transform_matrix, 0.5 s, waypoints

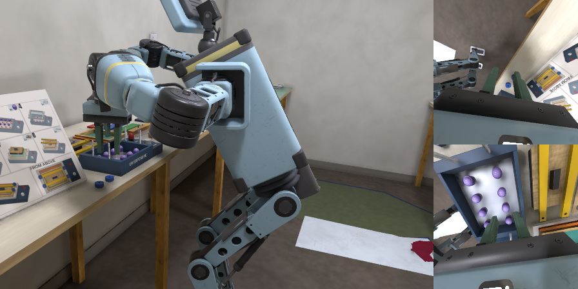R 446 56 894, 0 -1 -100, 97 -23 0, 33. L 335 376 952, 1 -1 -100, 100 7 1, 33. Base. Camera -10 1227 1250, 7 -95 -29, -99 -9 6
right matrix: 0.231 0.973 0.001 0.446 0.973 -0.231 -0.007 0.056 -0.007 0.003 -1.000 0.894; gripper: 0.033
left matrix: -0.073 0.997 0.006 0.335 0.997 0.073 -0.007 0.376 -0.007 0.006 -1.000 0.952; gripper: 0.033
base: 0.000 0.000 0.000

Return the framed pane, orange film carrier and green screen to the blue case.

right matrix: 0.231 0.973 0.000 0.504 0.973 -0.231 -0.007 -0.004 -0.007 0.001 -1.000 0.931; gripper: 0.036
left matrix: 0.100 0.995 0.004 0.390 0.995 -0.100 -0.007 0.259 -0.006 0.004 -1.000 0.951
base: 0.000 0.000 0.001
